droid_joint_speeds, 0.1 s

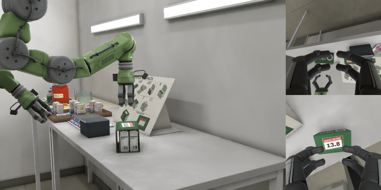R joints 8 -22 80 55 119 149 -108, 473 -251 176, 1 0 -100, -77 -64 -1, 42, tips 18 -29 130, 18 29 131, -18 29 131, -18 -29 131. L joints -52 -56 18 135 152 64 88, 273 10 124, 53 -44 -72, 64 77 0, 12, tips 18 14 131, 18 -14 130, -18 -15 130, -18 15 130. Torso joints 815. Base. Camera -457 -1174 387, 74 66 -13, 67 -75 -2

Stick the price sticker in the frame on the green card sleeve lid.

[0.00, 0.00, 0.01, -0.01, -0.02, 0.02, -0.02, 0.67, 0.000, 0.000, 0.000, 0.000, 0.000, 0.000, 0.000, 0.000, 0.000, 0.000, 0.000, 0.000, 0.00, 0.00, 0.00, 0.00, 0.00, 0.00, 0.00, 0.90, 0.000, 0.000, 0.000, 0.000, 0.000, 0.000, 0.000, 0.000, 0.000, 0.000, 0.000, 0.000, 0.001, 0.000, 0.000, 0.00]
